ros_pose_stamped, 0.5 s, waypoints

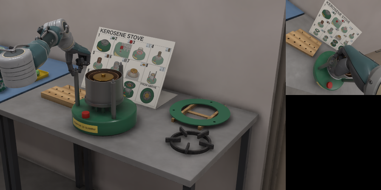R 442 -352 215, 3 4 -100, 100 -2 3, 11, tips 15 28 124, 17 63 125, 6 45 70, -10 42 61, -22 41 56. Base. Camera -745 -1508 840, 75 53 -40, 58 -81 1
pose: {position: {x: 0.4425, y: -0.3515, z: 0.2145}, orientation: {x: -0.714, y: -0.700, z: -0.023, w: 0.002}}
gripper: {position: 0.0112}
thumb: {thumb_x: 0.0154, thumb_y: 0.0280, thumb_z: 0.1240}
index: {index_x: 0.0174, index_y: 0.0632, index_z: 0.1255}
middle: {middle_x: 0.0061, middle_y: 0.0452, middle_z: 0.0698}
ring: {ring_x: -0.0097, ring_y: 0.0417, ring_z: 0.0615}
little: {little_x: -0.0219, little_y: 0.0405, little_z: 0.0562}
base: {forward: 0.0000, left: 0.0000, turn_left: 0.000}

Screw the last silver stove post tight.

pose: {position: {x: 0.4427, y: -0.3519, z: 0.2146}, orientation: {x: -0.714, y: -0.700, z: -0.023, w: 0.002}}
gripper: {position: 0.0000}
thumb: {thumb_x: 0.0107, thumb_y: 0.0444, thumb_z: 0.1227}
index: {index_x: 0.0235, index_y: 0.0475, index_z: 0.1226}
middle: {middle_x: 0.0061, middle_y: 0.0451, middle_z: 0.0689}
ring: {ring_x: -0.0097, ring_y: 0.0417, ring_z: 0.0606}
little: {little_x: -0.0217, little_y: 0.0405, little_z: 0.0563}
